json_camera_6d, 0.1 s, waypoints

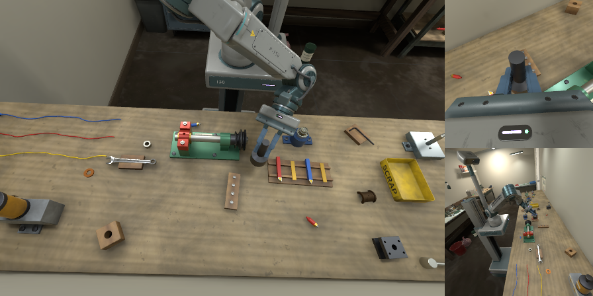R 115 9 582, -42 90 16, -88 -44 19, 23. Camera 658, 4 -48 -88
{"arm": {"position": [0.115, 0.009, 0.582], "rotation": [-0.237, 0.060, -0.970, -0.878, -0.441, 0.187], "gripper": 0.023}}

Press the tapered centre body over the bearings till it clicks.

{"arm": {"position": [0.184, -0.026, 0.591], "rotation": [-0.226, 0.056, -0.973, -0.887, -0.424, 0.182], "gripper": 0.000}}
